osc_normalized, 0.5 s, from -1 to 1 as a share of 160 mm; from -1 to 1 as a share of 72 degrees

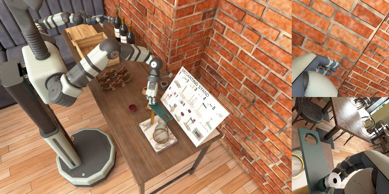R 483 -332 272, 1 -2 -100, -70 -72 0, 19, tips 12 22 104, 20 55 105, 5 53 105, -8 36 46. L 486 271 421, 44 -88 -18, -90 -44 -2, 81, tips 13 10 103, 18 -89 104, 3 -89 105, -11 -90 102. Base. Camera 126 -876 1112, 31 54 -78, 87 -48 1

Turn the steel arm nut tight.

[0.007, 0.021, -0.005, 0.014, -0.014, -0.705, 0.89, 0.000, 0.000, 0.000, 0.000, 0.000, 0.000, 0.000, 0.000, 0.000, 0.000, 0.000, 0.000, -0.002, -0.003, 0.001, 0.000, 0.000, 0.000, -1.00, 0.000, 0.000, 0.000, 0.000, 0.000, 0.000, 0.000, 0.000, 0.000, 0.000, 0.000, 0.000, 0.000, 0.000, 0.000]
